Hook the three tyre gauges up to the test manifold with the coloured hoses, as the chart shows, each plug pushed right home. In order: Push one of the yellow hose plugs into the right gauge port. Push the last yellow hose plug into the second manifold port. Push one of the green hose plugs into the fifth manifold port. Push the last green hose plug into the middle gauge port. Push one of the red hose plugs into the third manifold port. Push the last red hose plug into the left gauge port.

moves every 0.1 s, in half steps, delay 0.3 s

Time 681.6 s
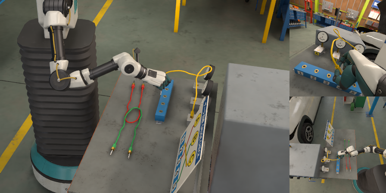C537 R529776643532586539594476476002t518534606i518557607m506545563r490543556l478542551e413764628

R519504544540492503500
R520508540539492505500t501517490i503484490
R520508536539492505500t501519489i504483489
R520512530539492505500
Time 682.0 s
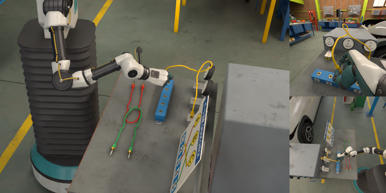C537 R532776653529573562595484475002t518534606i518557607m506545563r490543556l478542551e416765630

R516516524539492505500
R512516518535492505500
R506512511530492506500
R502506505520494504500t501517490i503484490
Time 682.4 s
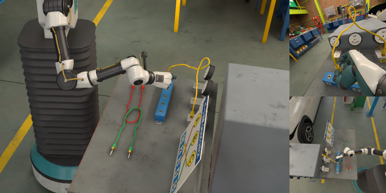C537 R536778660522555581597494477002t518534606i518557607m506545563r490543556l478542551e421766633

R499502502510498502500t500513493i502487493m500500499
Rt500508496i502491496l500500499
Ri499492496
hold
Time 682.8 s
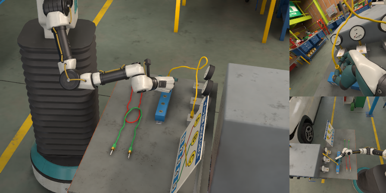C537 R537780661518542589598500481002t518534606i521557608m506545563r490543556l478542551e424765633

Rt502509495l501500500
hold
R497498501
hold
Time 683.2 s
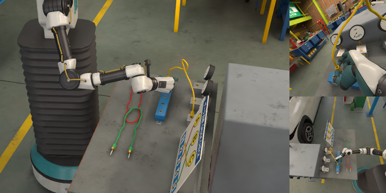C537 R537780661518542589598500480003t517534607i519558608m506545562r490543555l478542550e424765633

hold
R499498502
hold
hold
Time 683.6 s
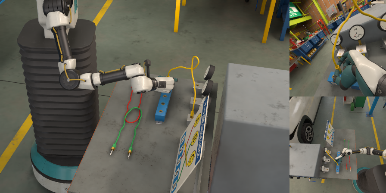C537 R537780661518542589598500480003t518534607i519558608m506545562r490543555l478542550e424765633

R497500501486500499500
R497506501475500498500
R497512501477500499500
R497516501487500499500
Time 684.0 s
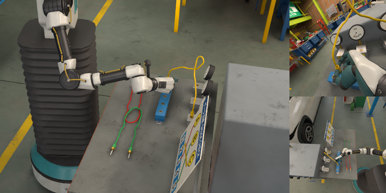C537 R537781661518545588598499480003t518534607i519558608m506545562r490543555l478542550e424765633

R499516502
R499512502497500501500
R499506502496500500500
R497500501493500501500
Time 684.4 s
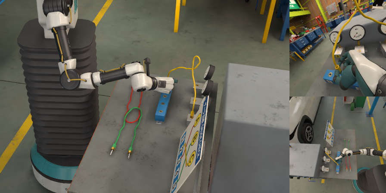C537 R537785661518554582598497481003t518534607i519558608m506545562r490543555l478542550e424767635

R497496503491500501500
R497496503491500501500
hold
R499496502497500501500
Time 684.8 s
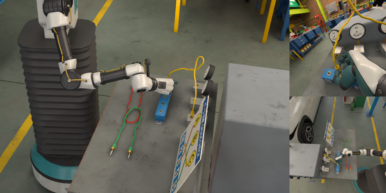C537 R537786660518557580598497481003t518534606i519558608m506545562r490543555l478542550e424767636

hold
hold
hold
R497498501501500496500
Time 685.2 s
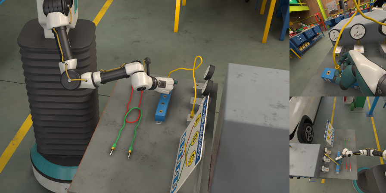C537 R537786661517559579598497481003t518534606i519558608m506545562r490543555l478542550e424768637

R496502500
R496506500496500499500
R497510503488500502500
R497512503479500504500
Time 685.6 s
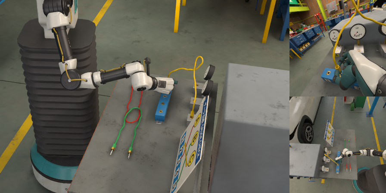C537 R537786660518558579598496481003t518534606i519558608m506545562r490543555l478542550e424768636

R497514503474500507500t501511494i502490494
R497514503481500505500t501513493i502488493m500500501l500500501
R497516503t501515492i502486492
R497518501t500517491i500485492
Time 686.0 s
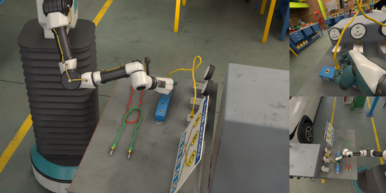C537 R536789660517567573598495481003t519534606i520558608m506545562r490543555l478542550e424769639

R495522502t500519489i501483490
R495526502i504482489
R493528501i504482488
R493526501t499518490
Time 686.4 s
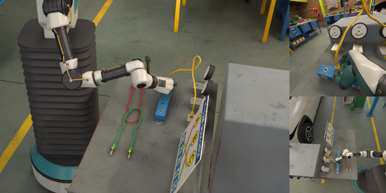C537 R537790660517569570598495481002t521535606i518558608m506545563r490543556l478542551e425770641

R493524501
hold
hold
hold
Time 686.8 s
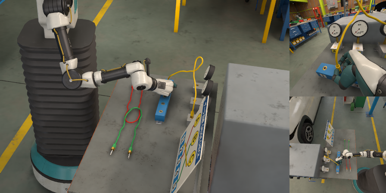C537 R536793660517569570598494481002t521535605i518558608m506545563r490543556l478542551e425770642

hold
hold
hold
R495504502499500502500t498517491
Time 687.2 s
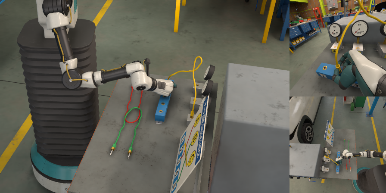C537 R536793660518569570598494481002t521535605i519559608m506545563r490543556l478542551e425770642

R497492501500500500500t498513493i503485491
R497490501t499504498i501494497
Rt500499500i500501500
Rt501497500i500503500
Rt501495499i500505499
R499494504t499494500i500506499m500499505r500498504l501498503
